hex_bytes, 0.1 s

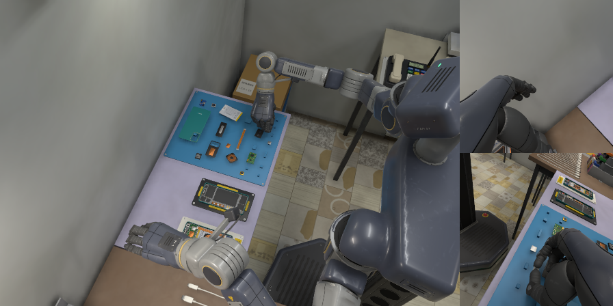R 191 1176 880, 24 97 -8, -31 0 -95, 0, tips 18 36 106, 19 54 108, 6 44 67, -10 41 61, -21 40 55. L -118 871 320, -23 97 12, 85 26 -46, 96, tips 15 12 123, 21 -106 124, 4 -106 125, -12 -107 122, -28 -104 102. Base. Camera 2029, 3 84 55, 100 -4 0

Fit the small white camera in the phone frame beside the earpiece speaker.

76B9267D880A7C57E8FEF800800800800800800800800800800800800800800800800800800800800800000800800800800800800800800800800800800800800800800800800
